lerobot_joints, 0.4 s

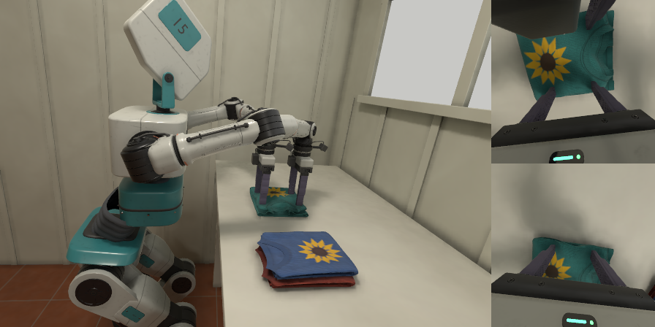R joints 110 2 -115 58 -61 81 53, 554 -20 32, 0 0 -100, -7 -100 0, 90. L joints 106 11 -98 92 106 -85 76, 419 -10 32, 0 0 -100, -7 -100 0, 90. Torso joints 204. Base. Camera 149 -900 434, 21 93 -29, 98 -19 9
{"right_j1.pos": 109.5, "right_j2.pos": 2.2, "right_j3.pos": -114.7, "right_j4.pos": 58.0, "right_j5.pos": -60.7, "right_j6.pos": 81.4, "right_j7.pos": 53.1, "right_grip.pos": 70, "left_j1.pos": 106.2, "left_j2.pos": 10.8, "left_j3.pos": -97.8, "left_j4.pos": 92.2, "left_j5.pos": 105.9, "left_j6.pos": -85.1, "left_j7.pos": 75.7, "left_grip.pos": 71, "t1.pos": 204.3, "forward.pos": 0.0, "left.pos": 0.0, "turn_left.pos": 0.0}

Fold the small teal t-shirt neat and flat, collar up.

{"right_j1.pos": 110.0, "right_j2.pos": 4.0, "right_j3.pos": -114.9, "right_j4.pos": 60.1, "right_j5.pos": -60.9, "right_j6.pos": 80.9, "right_j7.pos": 53.6, "right_grip.pos": 70, "left_j1.pos": 105.8, "left_j2.pos": 9.4, "left_j3.pos": -97.4, "left_j4.pos": 91.3, "left_j5.pos": 105.9, "left_j6.pos": -84.8, "left_j7.pos": 76.3, "left_grip.pos": 71, "t1.pos": 204.3, "forward.pos": 0.2, "left.pos": 0.0, "turn_left.pos": 0.0}
